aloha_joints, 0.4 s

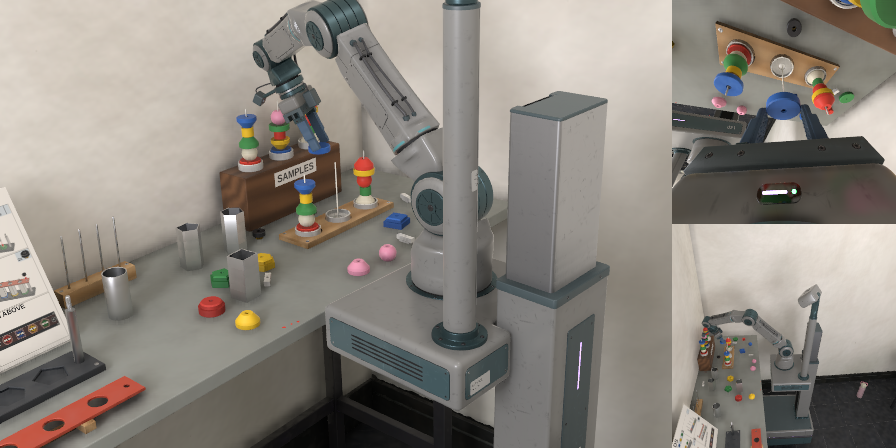R joints -3 39 -22 76 -4 85 -43, 564 -153 197, -38 -21 -90, 46 -89 1, 48. Torso joints 499. Base. Camera -842 1127 789, 67 -63 -39, -70 -71 -5
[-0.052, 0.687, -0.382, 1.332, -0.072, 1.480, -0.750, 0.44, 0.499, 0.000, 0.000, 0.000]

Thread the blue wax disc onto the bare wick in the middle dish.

[-0.050, 0.669, -0.384, 1.368, -0.077, 1.459, -0.754, 0.35, 0.499, 0.000, 0.000, 0.000]
